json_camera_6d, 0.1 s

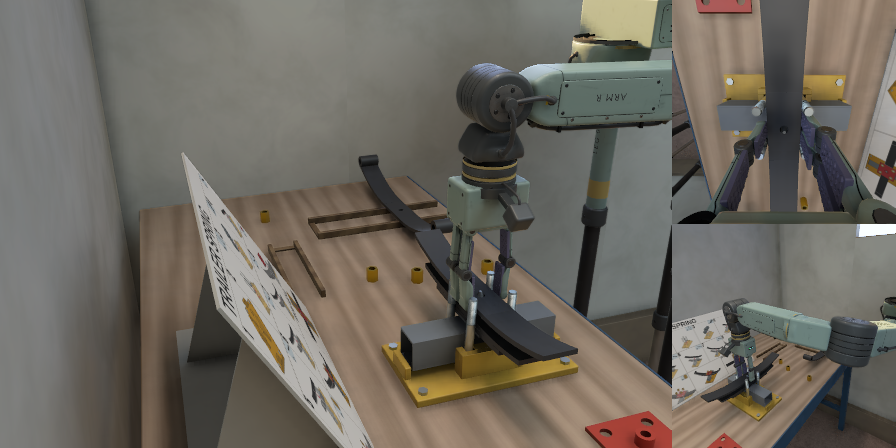R 187 82 825, 3 92 39, -96 14 -24, 41. Base. Camera 515, -3 -92 -39
{"arm": {"position": [0.187, 0.082, 0.825], "rotation": [0.278, 0.369, -0.887, -0.960, 0.138, -0.244], "gripper": 0.041}, "base": [0.000, 0.000, 0.000]}

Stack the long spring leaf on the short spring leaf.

{"arm": {"position": [0.188, 0.084, 0.826], "rotation": [0.279, 0.369, -0.887, -0.960, 0.138, -0.245], "gripper": 0.031}, "base": [0.000, 0.000, 0.000]}
